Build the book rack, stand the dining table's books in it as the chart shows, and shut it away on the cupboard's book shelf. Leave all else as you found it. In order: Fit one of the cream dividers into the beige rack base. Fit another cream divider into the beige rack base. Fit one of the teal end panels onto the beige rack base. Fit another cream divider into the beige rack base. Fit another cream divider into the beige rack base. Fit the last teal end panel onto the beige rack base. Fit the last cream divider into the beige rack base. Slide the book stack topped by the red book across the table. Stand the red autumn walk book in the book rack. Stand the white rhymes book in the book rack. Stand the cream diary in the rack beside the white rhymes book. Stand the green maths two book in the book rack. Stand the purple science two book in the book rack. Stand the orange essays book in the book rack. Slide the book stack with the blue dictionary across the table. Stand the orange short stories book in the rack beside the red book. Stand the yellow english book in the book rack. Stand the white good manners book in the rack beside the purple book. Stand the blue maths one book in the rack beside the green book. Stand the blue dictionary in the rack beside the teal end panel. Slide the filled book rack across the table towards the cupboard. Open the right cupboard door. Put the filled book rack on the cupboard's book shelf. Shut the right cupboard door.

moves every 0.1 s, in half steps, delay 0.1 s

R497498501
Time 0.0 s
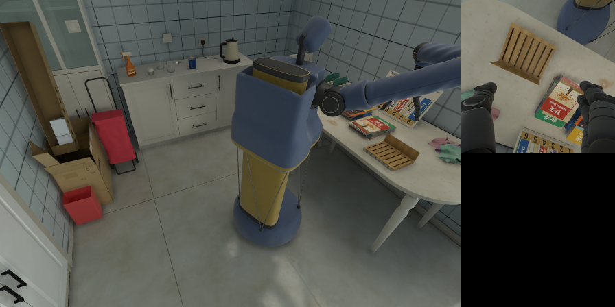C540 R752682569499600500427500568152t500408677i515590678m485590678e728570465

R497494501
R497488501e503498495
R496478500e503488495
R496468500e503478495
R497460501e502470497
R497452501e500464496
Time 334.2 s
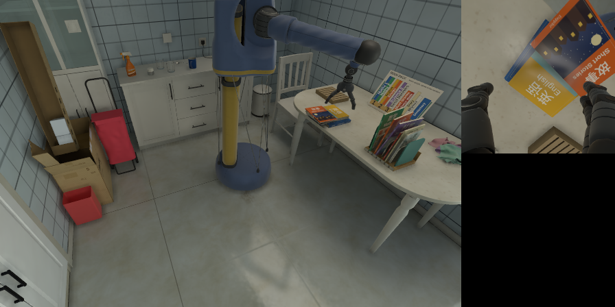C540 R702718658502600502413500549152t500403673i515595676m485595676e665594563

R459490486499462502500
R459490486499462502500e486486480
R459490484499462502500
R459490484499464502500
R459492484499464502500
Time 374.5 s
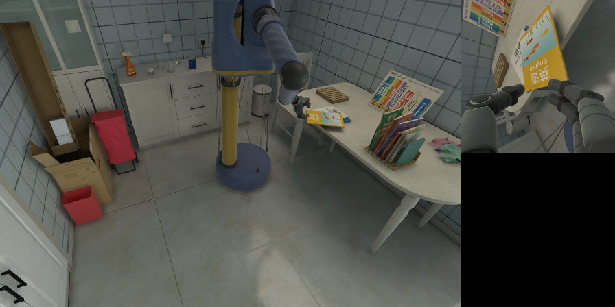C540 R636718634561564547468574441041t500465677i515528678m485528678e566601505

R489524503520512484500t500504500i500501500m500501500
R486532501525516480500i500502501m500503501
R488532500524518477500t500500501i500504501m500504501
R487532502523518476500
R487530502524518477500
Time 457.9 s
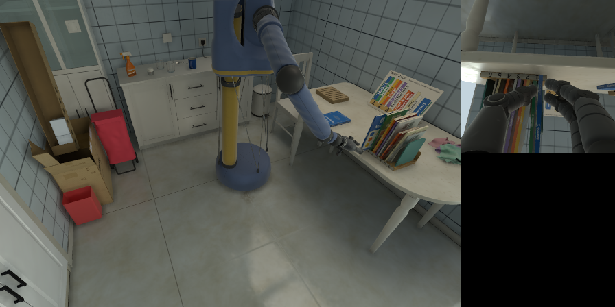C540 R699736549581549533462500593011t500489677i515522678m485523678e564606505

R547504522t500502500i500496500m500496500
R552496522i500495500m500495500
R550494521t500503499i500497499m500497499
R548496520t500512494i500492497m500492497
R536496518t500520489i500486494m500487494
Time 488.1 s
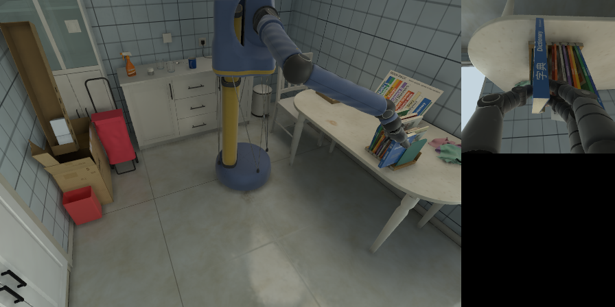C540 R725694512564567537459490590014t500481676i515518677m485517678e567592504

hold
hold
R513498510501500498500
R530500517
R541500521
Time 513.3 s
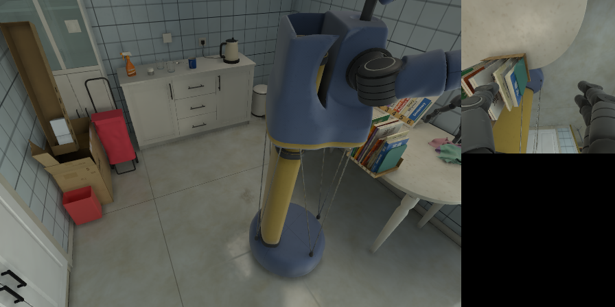C540 R755663492478598497521502402150t500413677i515586678m485585678e746533403

B505477440
B506476436
B506475433
B506474430
B506473428
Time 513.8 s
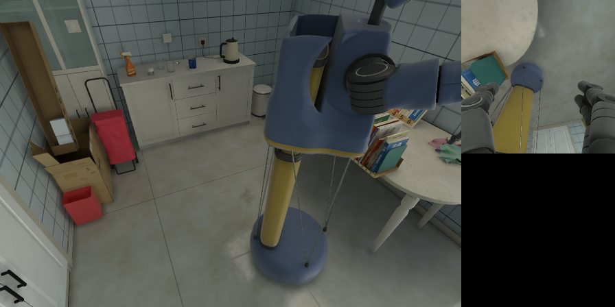C540 R749663445478598502498502400150t500413677i515586678m485585678e720533362

B506472425
B507471422
B507470420
B507469418
B507469416
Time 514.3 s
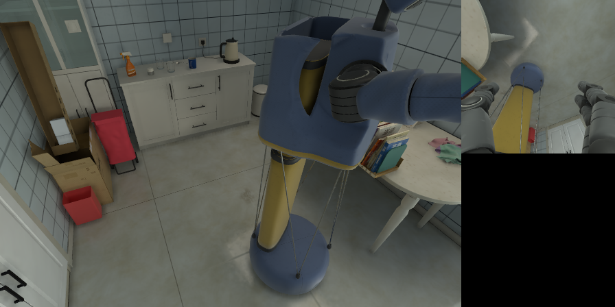C540 R728663393479598508471502404150t500413677i515586678m485585678e678533322

B507468415
B507467414
B507467412
B507467411
B507466410
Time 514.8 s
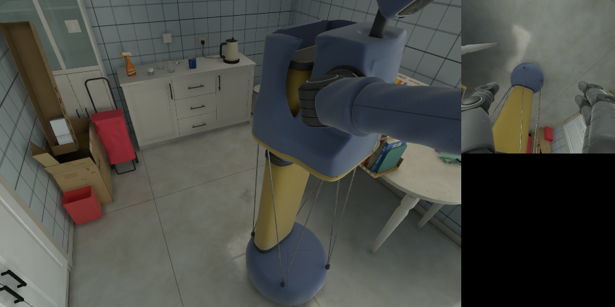C540 R688663345483598514442502418150t500413677i515586678m485585678e619533292

B507466410
B507466409
B507466408
B507466409
B507466410
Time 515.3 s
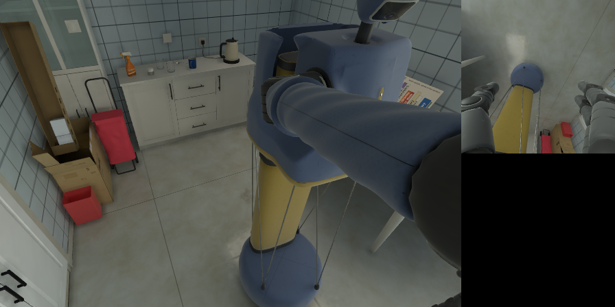C540 R638663312488598518421502439150t500413677i515586678m485585678e549533282

B507466410
B507466411
B507467412
B507467412
B507468414
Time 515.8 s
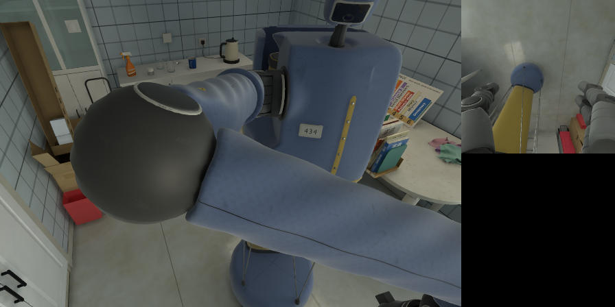C540 R574663295495598521405502468150t500413677i515586678m485585678e481533296

B507468416
B507469417
B507470420
B506471422
B506472425
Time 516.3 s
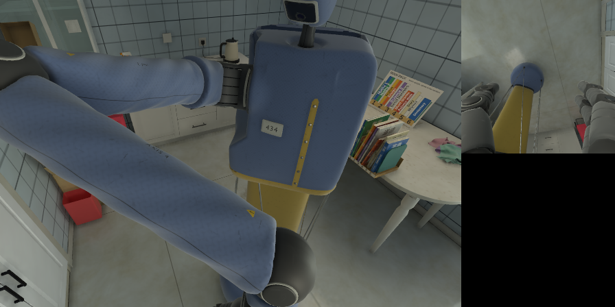C540 R508663300502598522400502501150t500413677i515586678m485585678e424533327

B506473426
B506474430
B506474432
B506475435
B506477438
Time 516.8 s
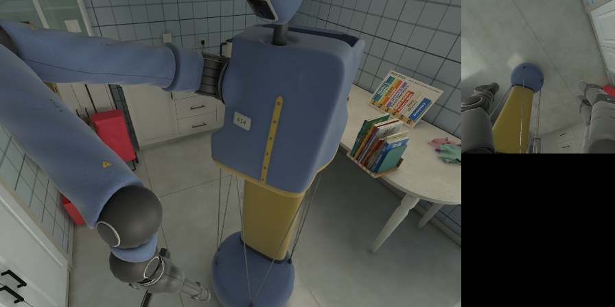C540 R459663318507598521404502526150t500413677i515586678m485585678e385533367

B505479443
B505480446
B504481449
B504482452
B504484457
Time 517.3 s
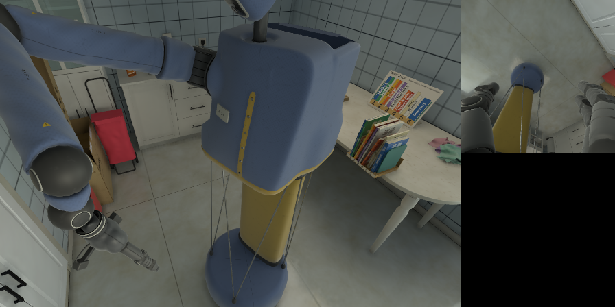C540 R426663341511598519411502545150t500413677i515586678m485585678e363533405

B504486461
B504487465
B503488469
B503490473
B502492478
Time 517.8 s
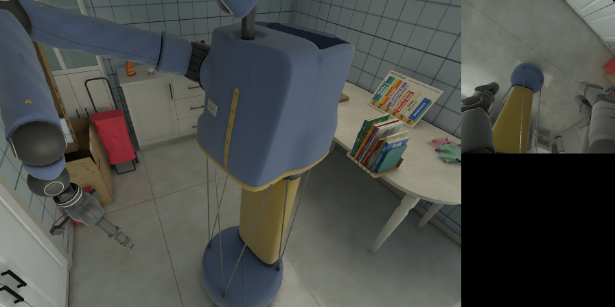C540 R407663359514598517418502557150t500413677i515586678m485585678e352533432

B502494482
B501495486
B501497491
B500498496
hold
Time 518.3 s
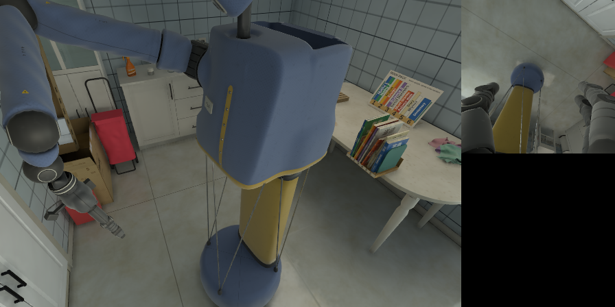C540 R400663367515598516421502561150t500413677i515586678m485585678e349533445

hold
hold
R503500499
R503506499e499512502
R503514499e499518502
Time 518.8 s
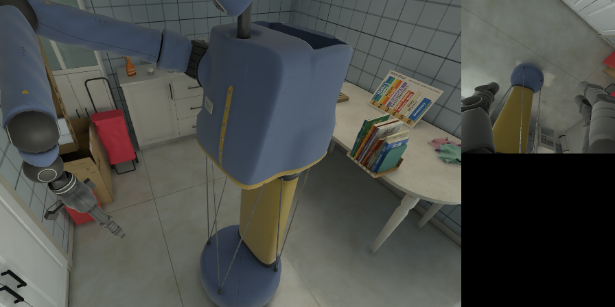C540 R400663367515598516421502561150t500413677i515586678m485585678e349533445

R502522501e498528503
R503528499e496534503
R504538500e497544501
R503542499e498548499
R503550499e497552498
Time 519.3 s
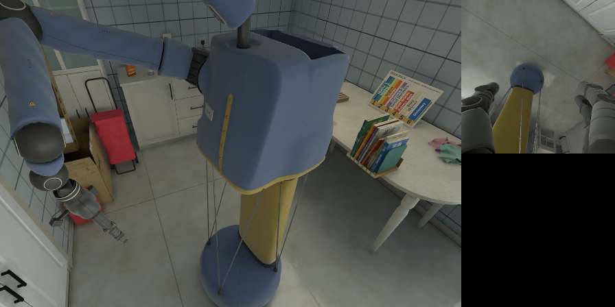C540 R400670367515598516421502561150t500413677i515586678m485585678e349540445

R503548499e497550498
R504542500e497546501
R504536500e499544502
R503538499e499544502
R503540499e499546502
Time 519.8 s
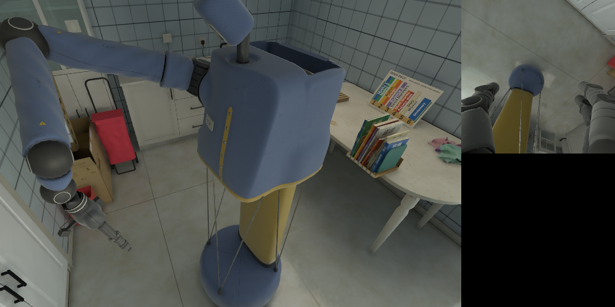C540 R400683367515598516421502561150t500413677i515586678m485585678e348552445

R503542499e499548502
R503542499e499548502
R503542499e499550502
R503544499e497550501
R503542499e497546501
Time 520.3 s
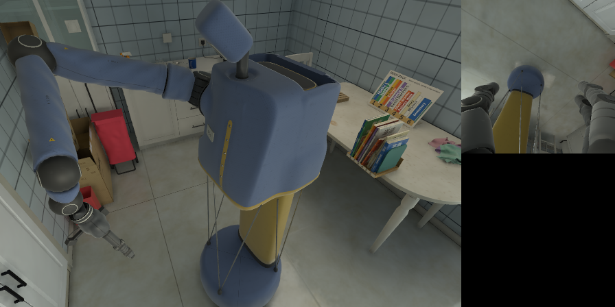C540 R400695367515598516421502561150t500413677i515586678m485585678e348564445

R503538499e497544501
R503536499e499542502
R503542499e499546502
R503546499e497550501
R503542499e497548501
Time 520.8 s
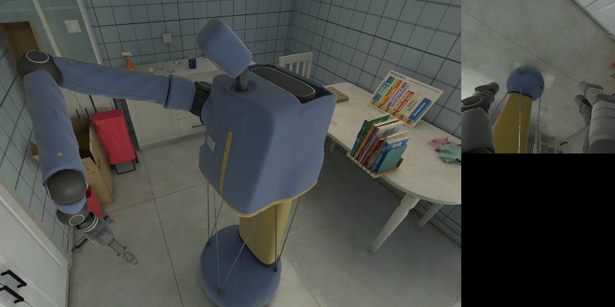C540 R400707367515598516421502561150t500413677i515586678m485585678e348575445

R503538499e499544502
R504540500e499546502
R504542500e499548502
R503542499e499548502
R501544498e497550501
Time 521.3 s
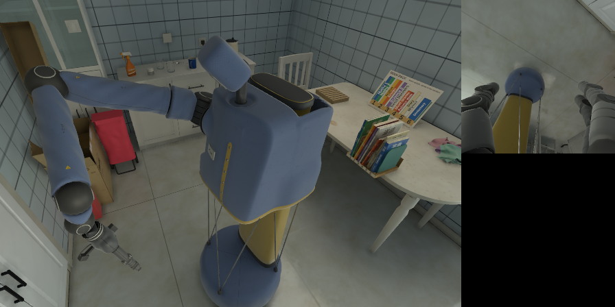C540 R400718367515598516421502561150t500413677i515586678m485585678e348587445

R503542499e497548501
R503540499e499546502
R502542501e499548502
R502544501e497550501
R503542499e497546501
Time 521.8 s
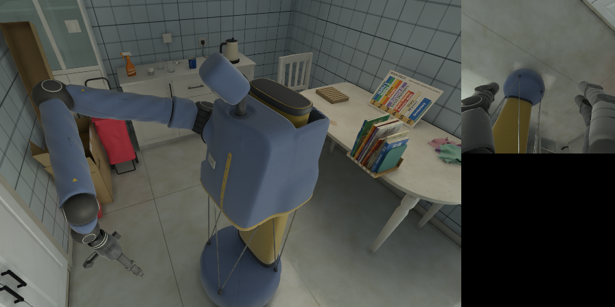C540 R400730367515598516421502561150t500413677i515586678m485585678e348598445

R503538499e500544500
R503538499e499544502
R503536499e499544502
R503530499e500538504
R503522499e500530504
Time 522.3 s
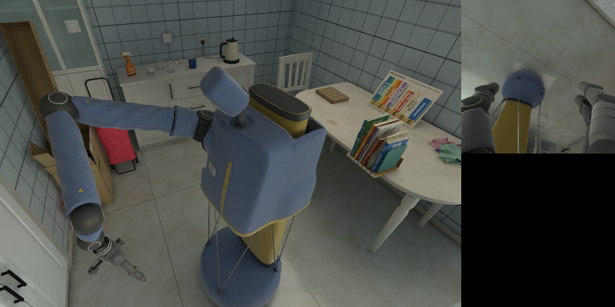C540 R400740367515598516421502561150t500413677i515586678m485585678e348609445

R503514499e499522502
hold
hold
R502500501
hold
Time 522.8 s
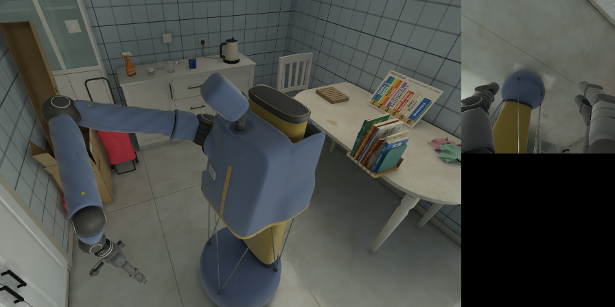C540 R400743367515598516421502561150t500413677i515586678m485585678e349613445

hold
R486502501490512494500t500501500i500498501m500499500
R466506504481522489500t500510500i500489501m500490500
R454508508477528485500t500511500i500488500m500489500
R457510508475528484500t500510499i500489499m500489499
